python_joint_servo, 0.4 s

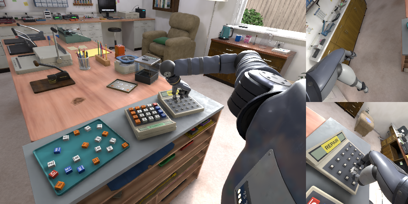R joints 100 106 -113 107 60 -107 140, 235 -633 76, 0 0 -100, -75 -66 0, 7, tips 15 32 124, 16 62 125, 7 45 63, -10 43 56, -22 42 51. L joints 88 51 -61 120 68 -98 61, 504 197 294, 0 0 -100, -100 0 0, 96, tips 15 12 123, 21 -106 124, 4 -106 125, -13 -107 122, -28 -104 102. Torso joints 616. Base. Camera 255 123 534, 13 -83 -55, -98 -19 6
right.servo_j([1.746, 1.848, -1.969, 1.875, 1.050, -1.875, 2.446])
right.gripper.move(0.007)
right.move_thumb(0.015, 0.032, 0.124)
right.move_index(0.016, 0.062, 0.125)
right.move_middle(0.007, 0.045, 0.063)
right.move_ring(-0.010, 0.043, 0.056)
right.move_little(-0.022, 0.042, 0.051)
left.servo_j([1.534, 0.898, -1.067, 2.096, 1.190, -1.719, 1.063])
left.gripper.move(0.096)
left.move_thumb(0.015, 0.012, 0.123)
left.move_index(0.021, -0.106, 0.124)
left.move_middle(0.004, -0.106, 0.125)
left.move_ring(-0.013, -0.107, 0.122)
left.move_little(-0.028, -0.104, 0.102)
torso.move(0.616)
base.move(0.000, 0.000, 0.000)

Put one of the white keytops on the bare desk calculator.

right.servo_j([1.748, 1.849, -1.964, 1.820, 1.089, -1.898, 2.511])
right.gripper.move(0.000)
right.move_thumb(0.016, 0.044, 0.120)
right.move_index(0.018, 0.049, 0.121)
right.move_ring(-0.011, 0.042, 0.056)
right.move_little(-0.021, 0.042, 0.051)
